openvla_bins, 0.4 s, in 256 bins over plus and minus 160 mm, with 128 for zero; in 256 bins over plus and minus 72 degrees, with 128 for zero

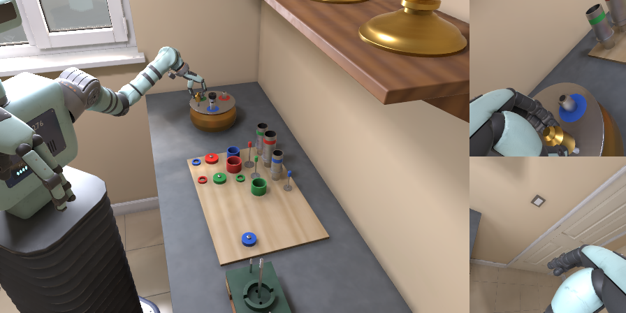R -237 33 423, 0 79 62, 91 26 -33, 81, tips 13 -10 103, 18 89 104, 3 90 105. L -159 -262 1554, 4 83 55, -99 13 -11, 16, tips 13 -24 104, 20 -53 105, 6 -51 105. Base. Camera 920, 0 -79 -62

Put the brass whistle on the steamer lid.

128 128 128 128 128 128 255 128 128 128 128 128 128 128 128 128 128 136 135 128 128 128 4 128 127 128 128 128 128 128 128 128 128 128 128
